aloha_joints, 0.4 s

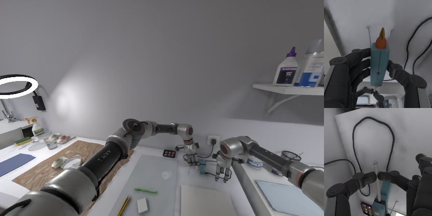R joints 85 8 -94 46 -101 61 28, 771 -33 88, 40 9 -91, -89 -22 -41, 0, tips 0 -11 129, 23 77 145, 0 7 131, -23 78 145. L joints 94 17 -122 48 -51 59 33, 736 110 94, 11 -29 -95, 97 26 3, 22, tips 0 21 144, 23 -19 146, 0 -19 146, -23 -19 146. Torso joints 617. Base. Camera 133 42 642, 85 43 -31, 45 -89 0
[1.645, 0.300, -2.122, 0.833, -0.888, 1.026, 0.584, 0.17, 0.000, 0.021, 0.144, 0.023, -0.019, 0.146, 0.000, -0.019, 0.146, -0.023, -0.019, 0.146, 1.489, 0.141, -1.648, 0.804, -1.763, 1.073, 0.485, 0.00, 0.000, -0.011, 0.129, 0.023, 0.077, 0.145, 0.000, 0.007, 0.131, -0.023, 0.078, 0.145, 0.617, 0.000, 0.000, 0.000]

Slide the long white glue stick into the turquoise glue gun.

[1.644, 0.302, -2.122, 0.834, -0.888, 1.025, 0.584, 0.06, 0.000, -0.005, 0.132, 0.023, -0.005, 0.141, 0.000, -0.004, 0.141, -0.023, -0.004, 0.141, 1.490, 0.136, -1.648, 0.802, -1.764, 1.074, 0.488, 0.00, 0.000, 0.005, 0.117, 0.023, 0.077, 0.145, 0.000, -0.018, 0.111, -0.023, 0.078, 0.146, 0.617, 0.000, 0.000, 0.000]
